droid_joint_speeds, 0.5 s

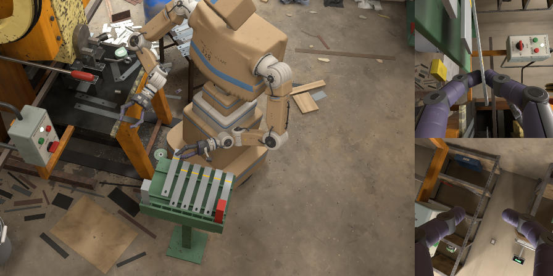R joints 51 29 -87 109 46 -64 -72, 532 -117 107, 90 13 -41, -28 90 -33, 42, tips 0 -30 146, 0 29 147. L joints 22 30 -86 90 58 -3 -147, 445 132 26, 92 -38 0, 0 0 100, 0, tips 0 6 145, 0 -7 146. Torso joints 322. Base. Camera 1111 885 1655, -42 -37 -83, -71 70 5

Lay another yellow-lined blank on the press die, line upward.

[0.00, 0.00, 0.00, 0.00, 0.00, 0.00, 0.00, 0.66, 0.000, 0.000, 0.000, 0.000, 0.000, 0.000, 0.40, 0.37, 0.07, 0.61, -0.53, -0.32, 0.25, 1.00, 0.000, 0.000, 0.000, 0.000, 0.000, 0.000, 0.000, 0.000, 0.000, 0.000]
